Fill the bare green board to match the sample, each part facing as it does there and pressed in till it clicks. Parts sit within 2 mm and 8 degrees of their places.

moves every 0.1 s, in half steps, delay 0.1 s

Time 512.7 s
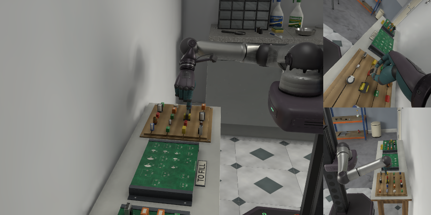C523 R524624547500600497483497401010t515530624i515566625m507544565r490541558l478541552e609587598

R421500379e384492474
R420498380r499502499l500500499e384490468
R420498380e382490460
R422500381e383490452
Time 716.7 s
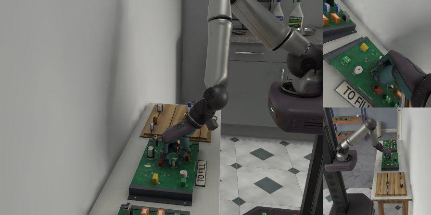C523 R508638469496600500400496492004t516533623i516561625m507545563r490543556l478542551e548517525

R501496502
R502486504
R502474510i499500500m500500501
R508466538500502500500t499499501i499501500m500498504r500498503l500499501e532468530
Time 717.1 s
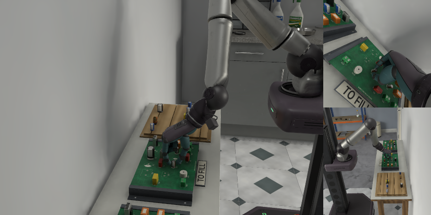C523 R508637469496600500400496492006t516533623i516562626m507545563r490543556l478542551e549516525

R515466574500504500500t499493501i499507500m500499507r500498506l501498505
R521474609500508500500t499489501i500511500m500500505r500499504l501499504
R525484629500510500500t500490500m500500503r500500502
R528494640500512500500t500494500m500500502r500500502l501498503e560474583
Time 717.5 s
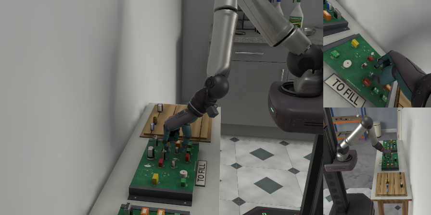C523 R510632481496600500400496495018t515524625i515571626m507544569r490541561l478540555e555510532

R528498645500512500500m500500505l501498503
R529500647500510500500r500500502
R529500647500510500500r500500502l500500501
R531500646499510498500r500500502l500501501e579490581
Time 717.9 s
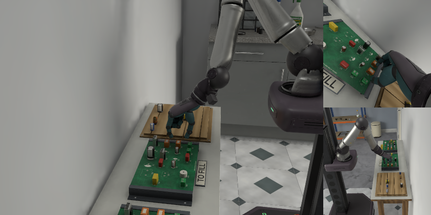C523 R514632504496600500400496501023t515520624i515573626m507543574r490541563l479538558e565506545

R529498647499512498500r500500502
R529498647500512500500l500501501
R529498647500512500500
R529500647500512500500
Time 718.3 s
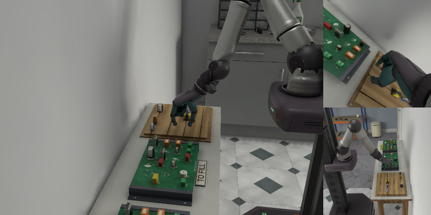C523 R519632527496600500400496507023t515520624i515573626m507543574r490541566l479539559e578505557

R529500647500510500500
R527502639500510500500e584514557
R526506626500510500500
R521510598
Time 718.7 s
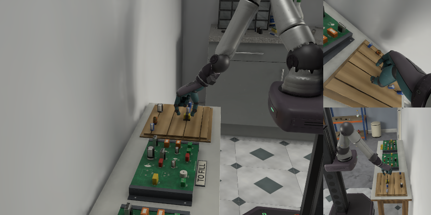C523 R522632548496600500401496512023t515520624i515573626m507543574r490541566l478539559e592505567

R516512567
R509512535
R505508515502502499500
hold
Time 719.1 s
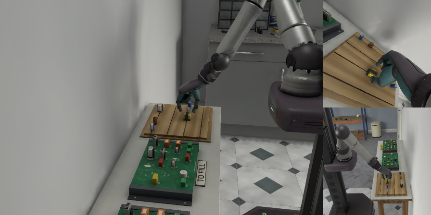C523 R525634561496600500401497515023t515520624i515573626m507543574r490541566l478539559e600509573

hold
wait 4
R501500497
hold
hold
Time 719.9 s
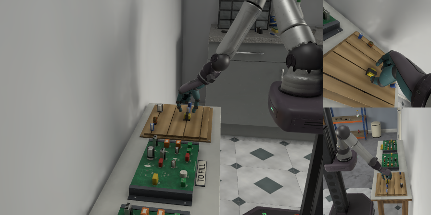C523 R525634561497600501401497516023t515520624i515573626m507543574r490541566l478539559e599509573

hold
R501506497
R501514497
R501522497
R502524499t500505500i500494500
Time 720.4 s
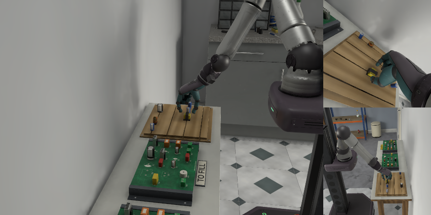C523 R525635561497600501401497516023t515520624i515573626m507543574r490541566l478539559e598510574

R502520499
R502514499t500505500i500494500
Rt500504500i500494500
Rt500504500i500494500
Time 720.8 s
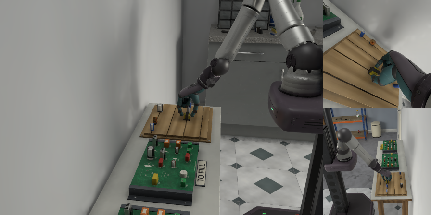C523 R525639561497600501401497516016t515525624i515568626m507543574r490541566l478539559e597513576

Rt500502499i500496499
Rt501508498i501491497m500500498r500500499l501500499
Rt501515496i502486495m500500497r500500497l501500497
Rt501516495i502485495m500500497
R502492499t501517496m500500497r500500497l501500497
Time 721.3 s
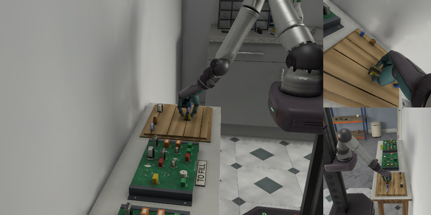C523 R525639561497600501401497516013t515526624i515564625m507544573r490541564l479539558e597513577

R502480499m500500497r500500497
R501454497m500500497l500500498
R499424494m500500497r500500497l500500498
R491410469
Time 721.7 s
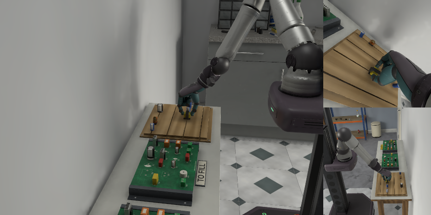C523 R525637561497600501401497516012t515527624i515564625m507544569r490540561l479539555e598511575

R477420432m500500497r500501497l500501498
R464446396
R454470374m500500497r500501498e432464408
R450486365m500501498r500501499l500501499
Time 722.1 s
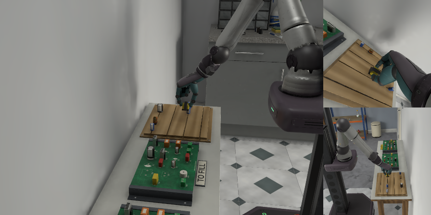C523 R522624553497600501401497516012t515527624i515564625m507544565r490541558l479540552e597499560

R450494360
R452498359
R450498360m499501499r500501499l500501499
R450498360e428504415
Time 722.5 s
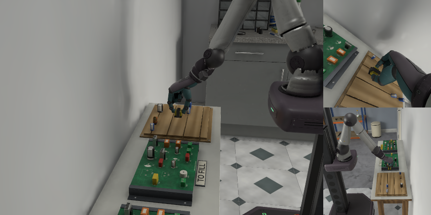C523 R514623534497600501401497516013t515527624i515564625m507545563r490542557l478541552e584496546

R449498358e433510420
R451498358e437516425
R452498359500502500500e440520428
R452498359e440526432
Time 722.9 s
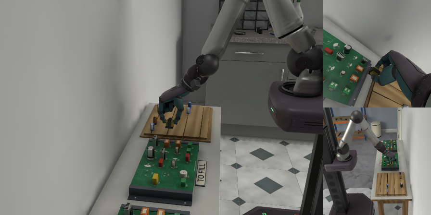C523 R505623508497600501401497516013t515527624i515564625m506546562r490543556l478542551e572497532

R452498359
R452498359
R452500359
R452506364
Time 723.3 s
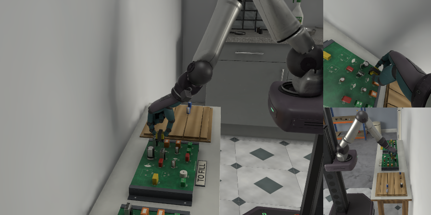C523 R496623486497600501401497517013t515527624i515564625m506546562r490543556l478542551e563501521

R455518371
R464532396
R477544432
R489544465
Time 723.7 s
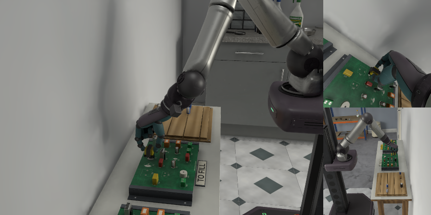C523 R489625465497600501401497517013t515527624i515564625m506546562r490543556l478542551e553509511

R497534488
R501524497
R502516499
R503512501
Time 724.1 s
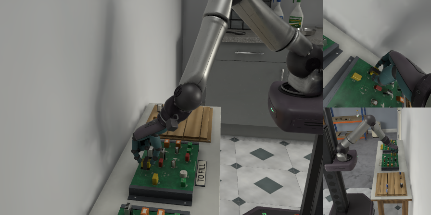C523 R487631460497600501401497517013t515527624i515564625m506546562r490543556l478542551e549515507

hold
R501502502
R503500501
hold
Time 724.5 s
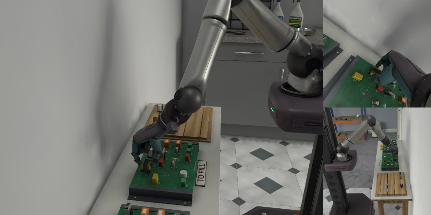C523 R487634460497600501401497517013t515527624i515564625m506546562r490543556l478542551e548516507

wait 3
R502498504
hold
hold
R502500504499500498500
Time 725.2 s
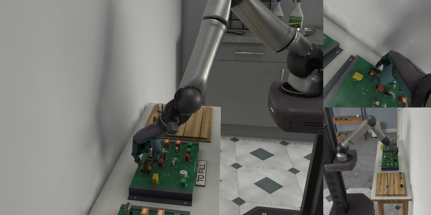C523 R487634460497600501401497517013t515527624i515564625m506546562r490543556l478542551e548516507

R504502505499498498500
R503506503
R503508503
R501510502
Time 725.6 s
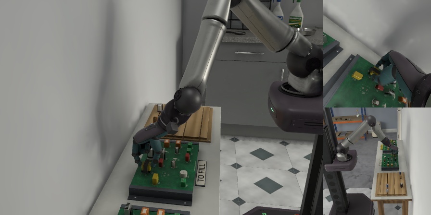C523 R487635461498600501401498516013t515527624i515564625m506546562r490543556l478542551e548516507

R501508502
R503508501
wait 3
R503500501
R503494501
